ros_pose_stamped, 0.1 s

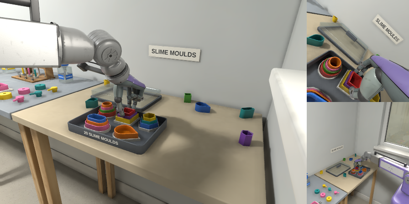R 710 -191 47, 1 -1 -100, 100 7 1, 40, tips 15 19 122, 24 74 123, 7 74 123, -7 29 66, -17 31 59. Base. Camera 271 -525 293, 82 44 -37, 49 -87 3
pose: {position: {x: 0.7100, y: -0.1908, z: 0.0472}, orientation: {x: 0.683, y: 0.731, z: 0.001, w: 0.007}}
gripper: {position: 0.0402}
thumb: {thumb_x: 0.0150, thumb_y: 0.0188, thumb_z: 0.1219}
index: {index_x: 0.0242, index_y: 0.0739, index_z: 0.1228}
middle: {middle_x: 0.0066, middle_y: 0.0742, middle_z: 0.1230}
ring: {ring_x: -0.0072, ring_y: 0.0290, ring_z: 0.0663}
little: {little_x: -0.0174, little_y: 0.0310, little_z: 0.0587}
base: {forward: 0.0000, left: 0.0000, turn_left: 0.000}

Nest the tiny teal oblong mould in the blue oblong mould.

pose: {position: {x: 0.7112, y: -0.1919, z: 0.0654}, orientation: {x: 0.683, y: 0.731, z: -0.001, w: 0.003}}
gripper: {position: 0.0498}
thumb: {thumb_x: 0.0150, thumb_y: 0.0128, thumb_z: 0.1219}
index: {index_x: 0.0242, index_y: 0.0799, index_z: 0.1228}
middle: {middle_x: 0.0066, middle_y: 0.0812, middle_z: 0.1230}
ring: {ring_x: -0.0082, ring_y: 0.0291, ring_z: 0.0693}
little: {little_x: -0.0174, little_y: 0.0310, little_z: 0.0607}
base: {forward: 0.0000, left: -0.0001, turn_left: 0.000}
